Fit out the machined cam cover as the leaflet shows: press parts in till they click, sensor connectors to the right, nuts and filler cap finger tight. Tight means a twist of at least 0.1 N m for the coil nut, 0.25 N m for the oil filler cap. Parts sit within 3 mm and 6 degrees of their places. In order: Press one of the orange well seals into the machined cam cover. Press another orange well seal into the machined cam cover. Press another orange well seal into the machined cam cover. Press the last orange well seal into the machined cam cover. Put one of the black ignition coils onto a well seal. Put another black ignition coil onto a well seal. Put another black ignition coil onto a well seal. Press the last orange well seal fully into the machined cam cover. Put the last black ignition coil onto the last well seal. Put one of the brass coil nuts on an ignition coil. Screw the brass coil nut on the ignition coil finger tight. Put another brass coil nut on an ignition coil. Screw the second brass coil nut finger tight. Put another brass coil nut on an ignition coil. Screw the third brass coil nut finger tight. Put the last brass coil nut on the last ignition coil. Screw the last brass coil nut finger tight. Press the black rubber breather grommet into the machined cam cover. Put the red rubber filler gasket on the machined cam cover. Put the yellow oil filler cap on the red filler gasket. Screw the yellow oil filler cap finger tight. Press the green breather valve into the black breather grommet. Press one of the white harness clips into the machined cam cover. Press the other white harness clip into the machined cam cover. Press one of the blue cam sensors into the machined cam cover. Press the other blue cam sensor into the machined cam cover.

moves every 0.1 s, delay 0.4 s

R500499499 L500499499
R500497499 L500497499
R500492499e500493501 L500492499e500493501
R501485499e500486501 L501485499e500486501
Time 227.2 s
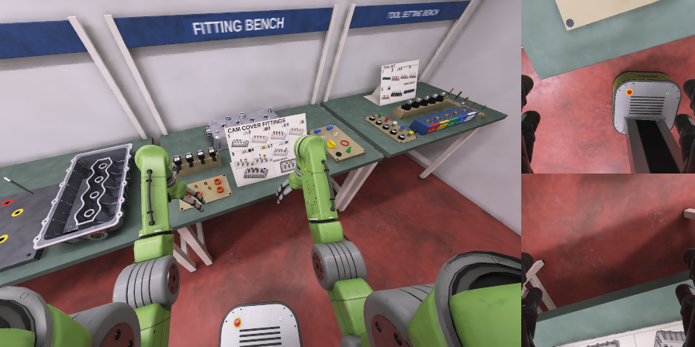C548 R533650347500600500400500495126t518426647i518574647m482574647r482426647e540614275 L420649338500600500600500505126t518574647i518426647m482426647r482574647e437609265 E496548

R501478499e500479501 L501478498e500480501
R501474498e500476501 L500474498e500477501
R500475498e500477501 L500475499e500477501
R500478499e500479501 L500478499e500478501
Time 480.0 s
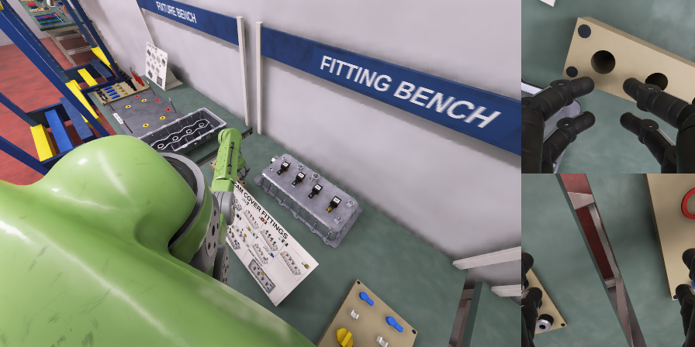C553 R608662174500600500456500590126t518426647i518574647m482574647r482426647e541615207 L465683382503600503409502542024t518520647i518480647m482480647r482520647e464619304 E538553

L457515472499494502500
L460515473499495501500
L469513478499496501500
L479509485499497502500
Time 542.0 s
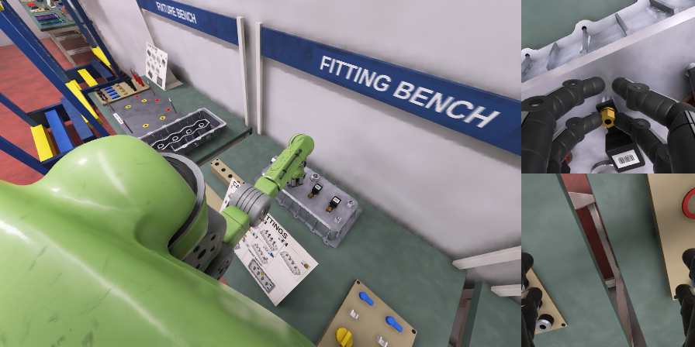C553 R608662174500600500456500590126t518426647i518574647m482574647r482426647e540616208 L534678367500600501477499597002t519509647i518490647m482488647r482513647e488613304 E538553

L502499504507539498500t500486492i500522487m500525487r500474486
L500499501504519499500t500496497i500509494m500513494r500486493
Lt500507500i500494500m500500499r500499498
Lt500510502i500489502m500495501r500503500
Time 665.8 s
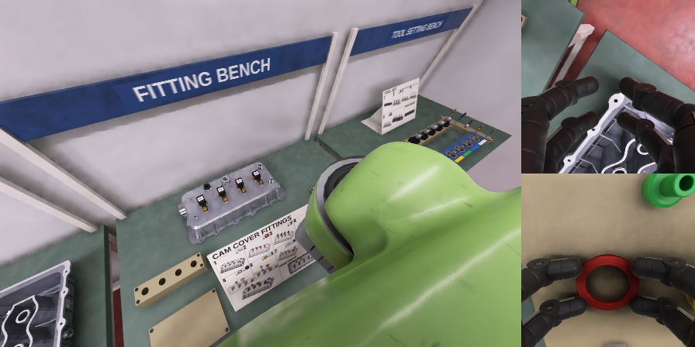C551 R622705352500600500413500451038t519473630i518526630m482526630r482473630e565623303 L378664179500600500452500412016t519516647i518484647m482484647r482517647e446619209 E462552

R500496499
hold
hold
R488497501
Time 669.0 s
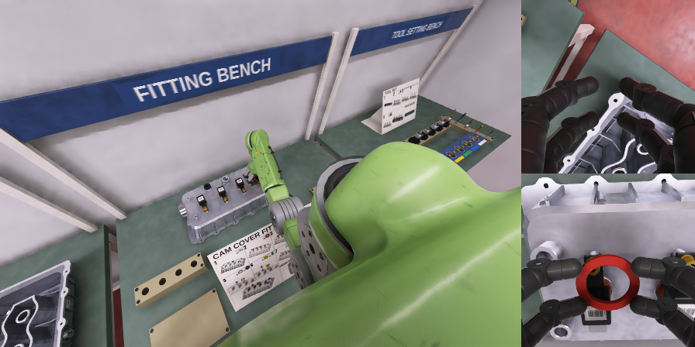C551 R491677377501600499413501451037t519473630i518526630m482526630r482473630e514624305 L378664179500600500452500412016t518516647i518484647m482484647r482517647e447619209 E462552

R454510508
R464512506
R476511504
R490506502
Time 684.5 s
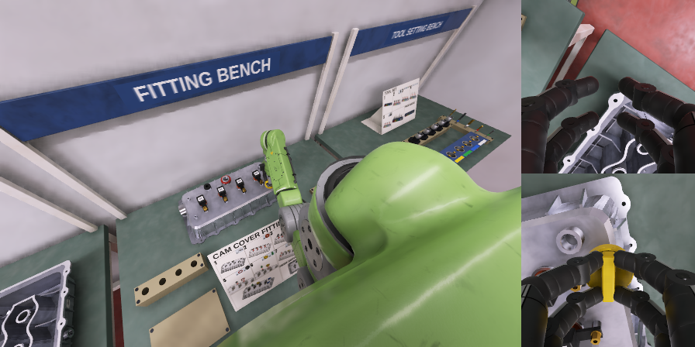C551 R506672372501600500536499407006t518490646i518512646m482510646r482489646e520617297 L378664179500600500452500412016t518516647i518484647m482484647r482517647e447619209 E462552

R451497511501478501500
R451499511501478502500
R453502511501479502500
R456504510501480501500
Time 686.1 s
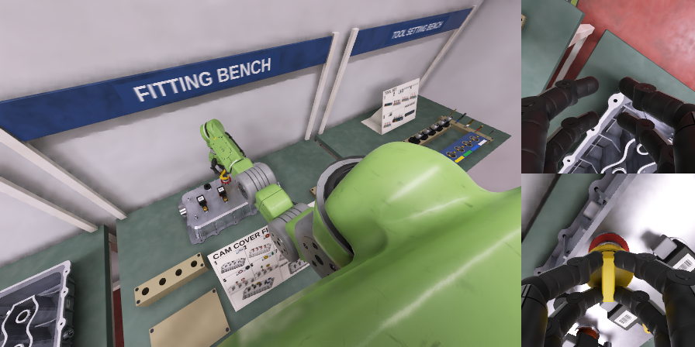C551 R450672385500600500594500465006t518490646i518512646m482510646r482489646e493605320 L378664179500600500452500412016t518516647i518484647m482484647r482517647e447619209 E462552

R501499500
hold
R501503499
R501508499
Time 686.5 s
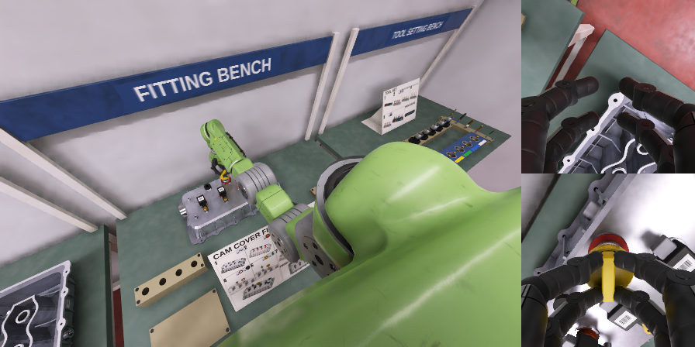C551 R451672385500600500594500465006t518490646i518512646m482510646r482489646e493605320 L378664179500600500452500412016t518516647i518484647m482484647r482517647e447619208 E462552

R501512499
R501512499
R502510499
R501507500
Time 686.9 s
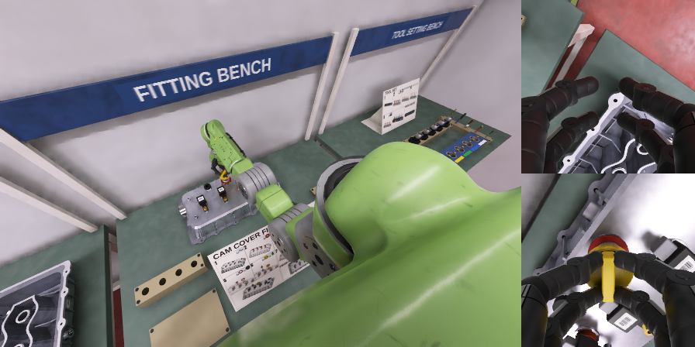C551 R451673385500600500594500465006t518490646i518512646m482510646r482489646e493606320 L378664179500600500452500412016t518516647i518484647m482484647r482517647e447619208 E462552

R501504499
Rt500520489m500469482
R501502499
hold
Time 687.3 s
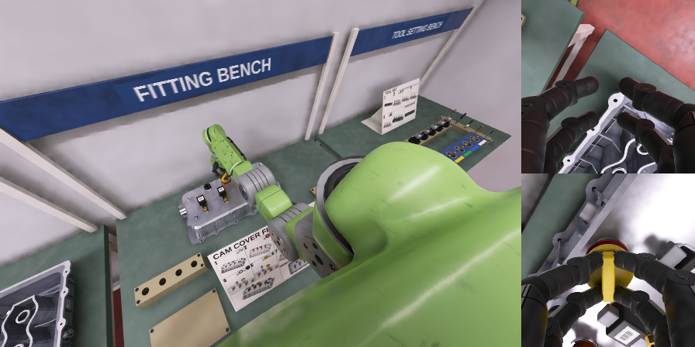C551 R451678385500600500594500465006t518490646i518512646m482510646r482489646e493608320 L378664179500600500452500412016t518516647i518484647m482484647r482517647e447619208 E462552

hold
R501502499500521500500
R501502499500543500500
R501502499500551500500
R501502499500552500500
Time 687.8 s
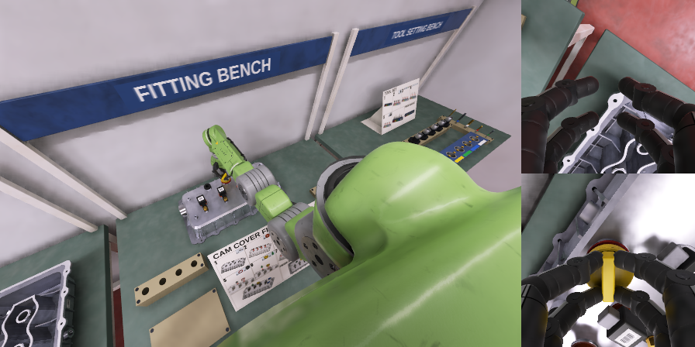C551 R451678385500600501594500465006t518490646i518512646m482510646r482489646e493608321 L378664179500600500452500412016t518516647i518484647m482484647r482517647e447619209 E462552

R501502499500552500500
R501502499500551501500e500503501
R501502499500552501500
R501502499500552500500
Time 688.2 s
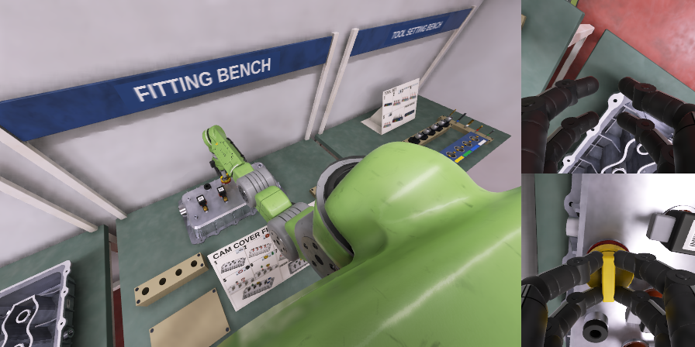C551 R451679385500600501556500417006t518490646i518512646m482511646r482489646e493610320 L378664179500600500452500412016t518516647i518484647m482484647r482517647e447619209 E462552

R501502500499552500500
R501502500499552500500
R501502500500551500500t500521489i500469482m500468481r500530482
R501502500500551500500
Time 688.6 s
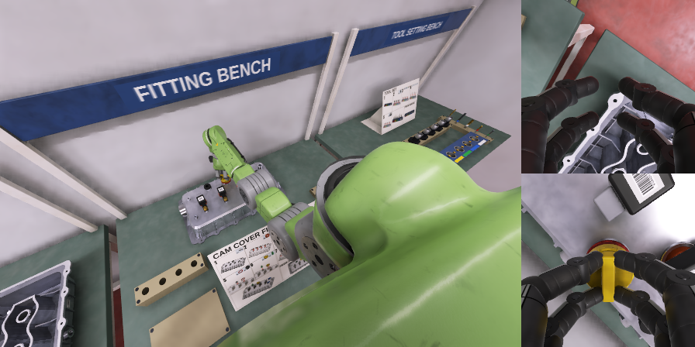C551 R451679385500600501482501402006t518490646i518512645m482511646r482489646e493612320 L378664179500600500452500412016t518516647i518484647m482484647r482517647e447619209 E462552

R501501500500552500500
R501500500500552500500
R501500500500552500500
R501499500500552500500
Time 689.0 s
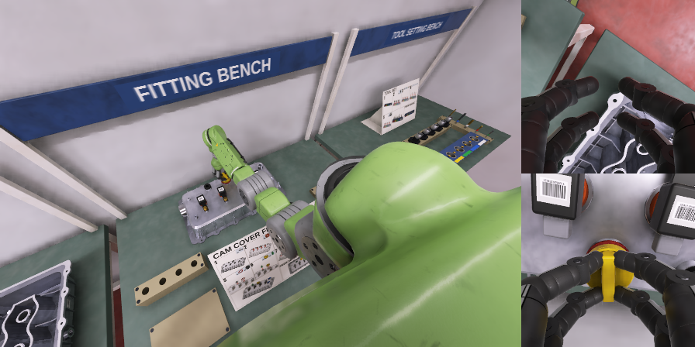C551 R451679385500600500418500443006t518490646i518512645m482511646r482489646e493615321 L378664179500600500452500412016t518516647i518484647m482484647r482517647e447619209 E462552

R501499500500552500500
R501498500500548500500t500516492i500476487m500475487r500524487
R501498500500530500500t500506498i500491497m500491497r500509497
Rt500499500i500501500m500501500r500499500
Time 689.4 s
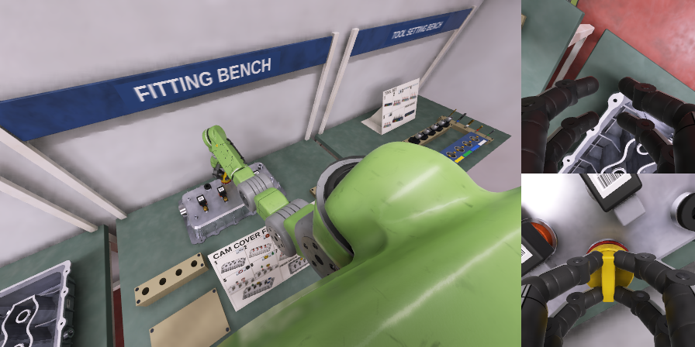C551 R451679385500600500402500518006t518490646i518511646m482511646r482489646e493617320 L378664179500600500452500412016t518516647i518484647m482484647r482517647e447619209 E462552

Rr500499500
R502499500t500499499i500502499m500501499r500499499
Rt500499499i500502499m500501499r500499499
Rt500495500i500505500m500506500r500495500
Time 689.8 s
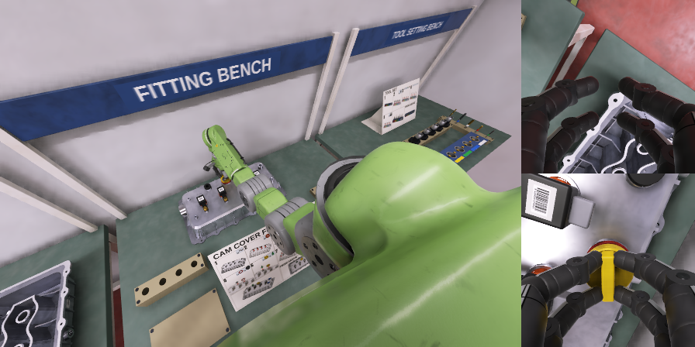C551 R451679385500600499426501568007t518489646i518512646m482511647r482488646e493618320 L378664179500600500452500412016t518516647i518484647m482484647r482517647e447619208 E462552

Rt500494500i500506501m500508500r500494500
Rt500495501i500504501m500506501r500495501
hold
hold
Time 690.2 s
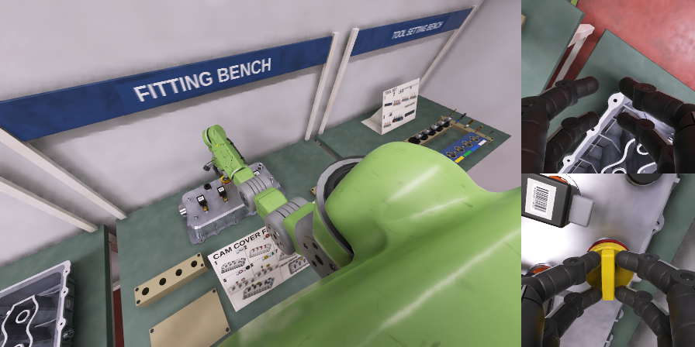C551 R451678385500600499426501567012t518487646i518515645m482514646r482486646e493618320 L378664179500600500452500412016t518516647i518484647m482484647r482517647e447619209 E462552

R501495499500497500500t500499500i500501500
R501491499500491500500
R501490499500479500500
R501492499500468500500
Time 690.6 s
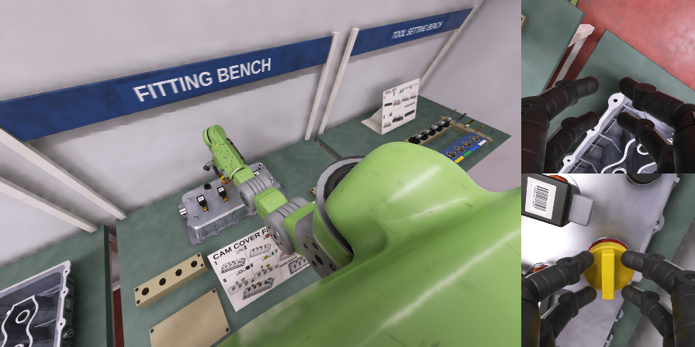C551 R451678385500600499426501567023t518481647i518519646m482520647r482481646e493618320 L378664179500600500452500412016t518516647i518484647m482484647r482517647e447619208 E462552

R501495500500458500500
R501497500500450500500
R501499499500447500500
R501499499500447500500e500492500
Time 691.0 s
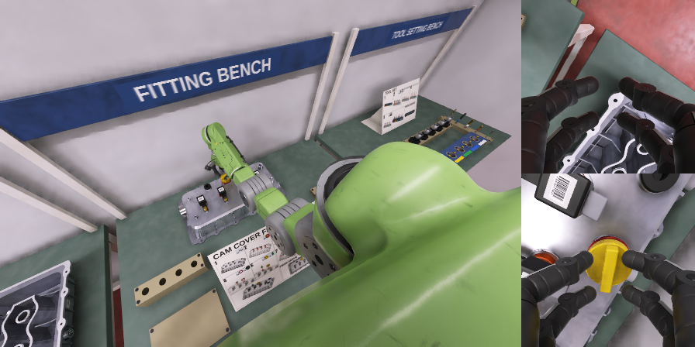C551 R451675385500600500412501548024t518480646i518520646m482521647r482480647e493617320 L378664179500600500452500412016t518516647i518484647m482484647r482517647e447619208 E462552

R500499499500447500500
R500499499500447500500
R501500499500447500500
R501499499500447500500
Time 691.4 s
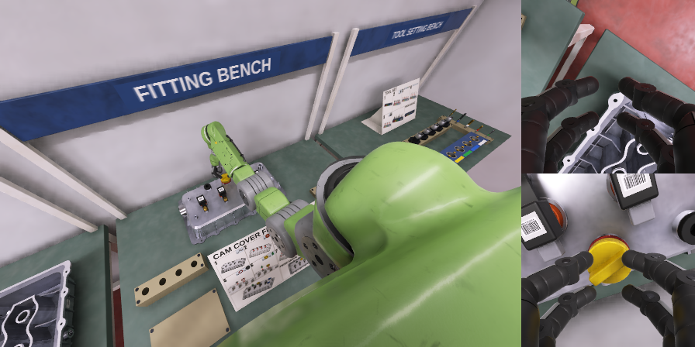C551 R451674385501600500403501475024t518480646i518520646m482521647r482480647e493615320 L378664179500600500452500412016t518516647i518484647m482484647r482517647e447619208 E462552

R501499499500447500500
R501499499500447500500
R501499499500447500500e500491500
R501500499500448501500
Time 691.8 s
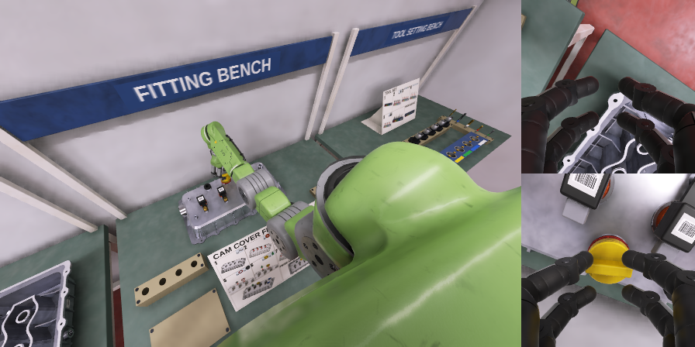C551 R451675385501600500452500413024t518480646i518520646m482521647r482480647e493612320 L378664179500600500452500412016t518516647i518484647m482484647r482517647e447619209 E462552

R501503499500454501500
R502506499500462500500
R501508500500475500500
R501509500501487500500t500503500i500498500m500496499r500503500
